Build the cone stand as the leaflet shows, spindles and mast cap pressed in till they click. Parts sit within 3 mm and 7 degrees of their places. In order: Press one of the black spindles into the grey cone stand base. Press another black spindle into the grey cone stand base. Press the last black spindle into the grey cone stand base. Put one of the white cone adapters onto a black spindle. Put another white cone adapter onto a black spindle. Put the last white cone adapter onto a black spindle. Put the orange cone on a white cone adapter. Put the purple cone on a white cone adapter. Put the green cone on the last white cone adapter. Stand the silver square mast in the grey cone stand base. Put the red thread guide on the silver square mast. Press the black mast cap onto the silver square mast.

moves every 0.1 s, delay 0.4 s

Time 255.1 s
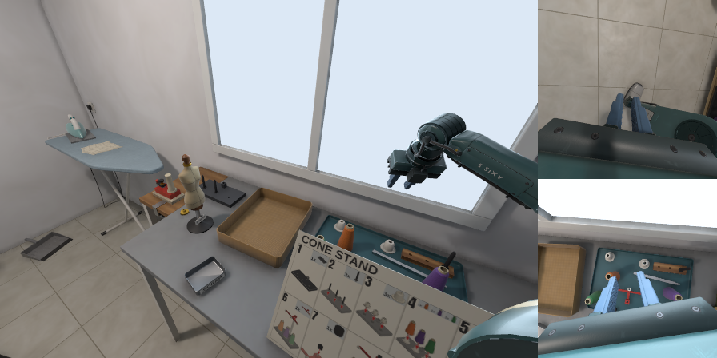C531 R594585380510589545598500478033e616555292 L415744207494598521566488574015e434618189

B482483478
B488489485
B494495493
hold
R499500501
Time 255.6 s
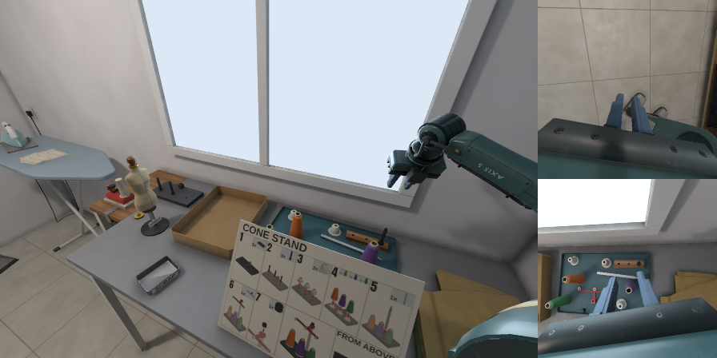C531 R594585380510589545598500478033e618555291 L415744208494597522566488574015e435618189

hold
hold
hold
hold
R501509503
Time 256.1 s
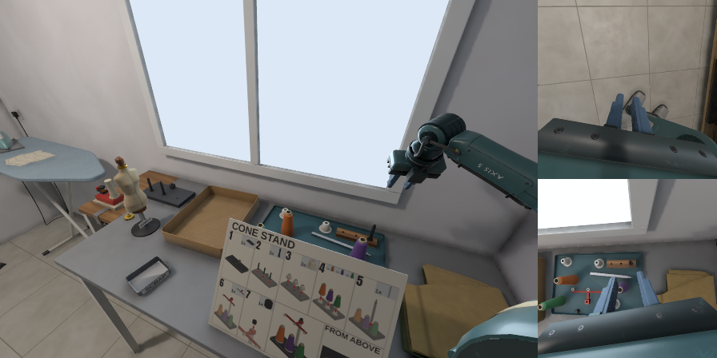C531 R595585380510589545598500478033e620555289 L415744208494597521566488574015e437618189

R502520507
R503535511
R503545515
R504551517
R504553518501500500500
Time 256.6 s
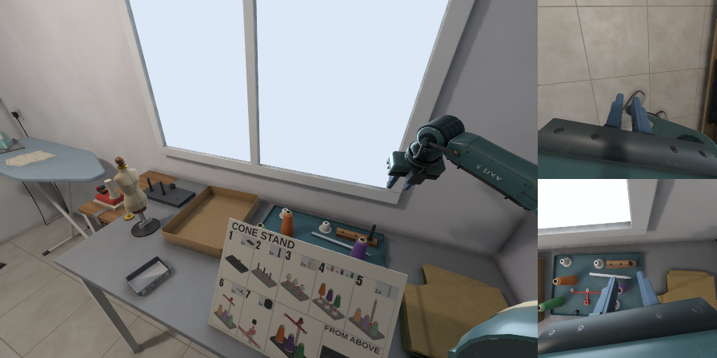C531 R595587381510589545598500478033e620555290 L415744208494597521566488574015e436618189

R505555518
R505553518
R504549516501500499500
R503541514
R502530511
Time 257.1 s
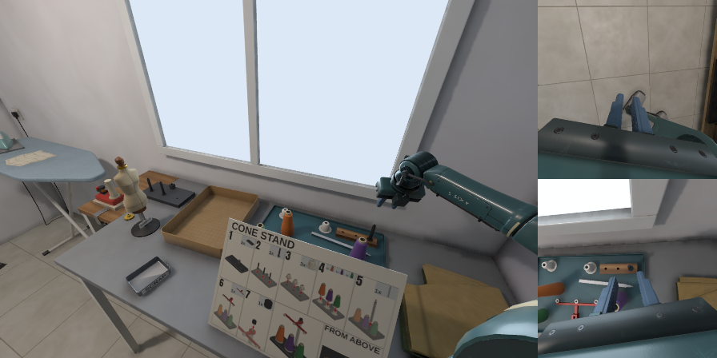C531 R597612390510589545598500478033e616564293 L415744208494597521566488574015e436618189

R502519508
R501509503
hold
hold
R500500500
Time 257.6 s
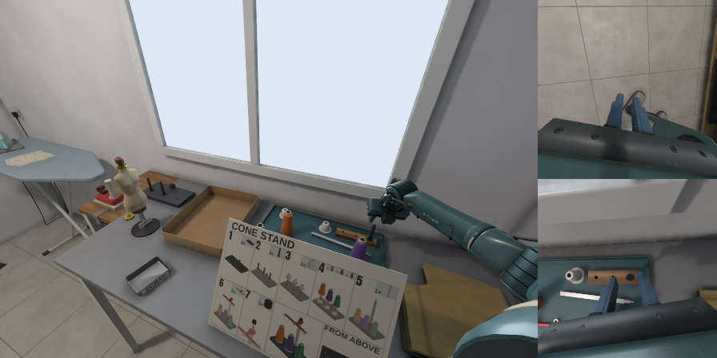C531 R598634397510588546597500478033e607575298 L415744208494597521566488574015e436618189

R500502500
R499510500
R499519500
R499527500500501500500
R500529500500501500500
R500525500
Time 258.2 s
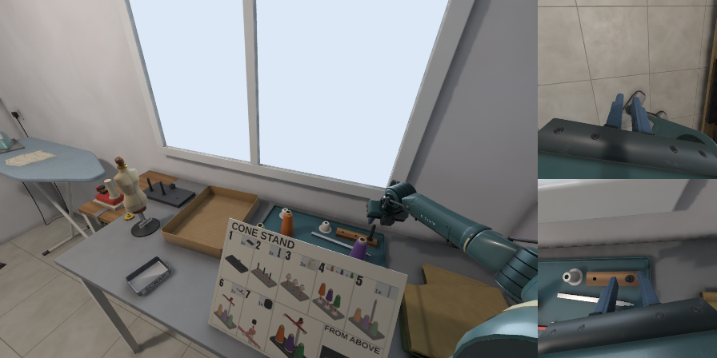C531 R599636397511588546597500478033e606576299 L415744208494597521566488574015e436618189

R500518500
R500508500
R500503500
hold
R500500500500500500466
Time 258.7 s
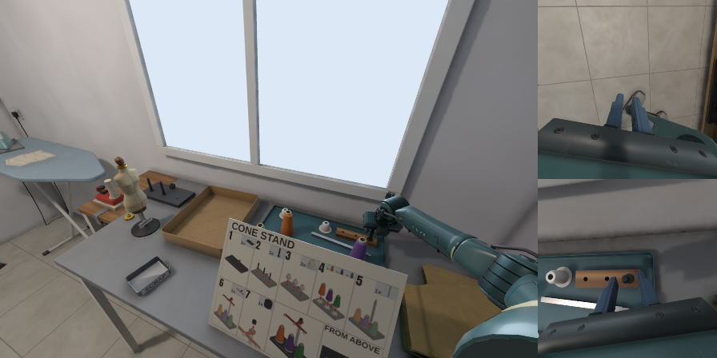C531 R598648397511588546597500477033e601581300 L415744208494597521566488574015e436618189

hold
hold
hold
hold
hold
